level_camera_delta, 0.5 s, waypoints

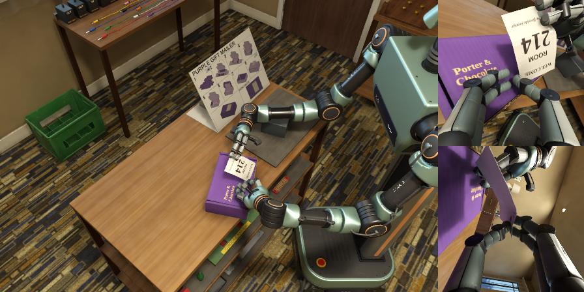R 54 1028 807, -30 -3 -95, 38 -92 -9, 0, tips 0 -7 145, 12 6 147, -12 5 146. L 93 1100 728, -31 53 79, 73 -39 55, 2, tips 0 11 145, 12 -10 147, -12 -7 145. Base. Camera 2010, 0 77 64, 100 0 0

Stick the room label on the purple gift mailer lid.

R498484500500501501500t500508496i500493497m500491496 L501506500500500499509t500500501i500500500m500482505 B500500500
